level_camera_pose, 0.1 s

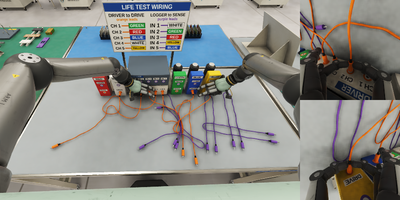R 369 661 540, -44 89 11, -89 -43 -13, 5, tips 0 -13 129, 23 78 145, 0 10 131, -23 78 145. L -51 660 532, 41 90 15, -91 40 10, 6, tips 0 14 129, 23 -77 145, 0 -9 131, -23 -77 145. Base. Head -2 53. Camera 696, 0 80 60, 100 0 0
R592665385456589511411457487005t500500500i500500500m500500500r500500500 L487665383541590515409540510006t500500500i500500500m500500500r500500500 B500500500 E500500

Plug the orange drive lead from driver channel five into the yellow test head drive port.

R592665388456589512411457487000t500516490m500474480 L487664386541590516409540511000t500487491m500520486r500501500
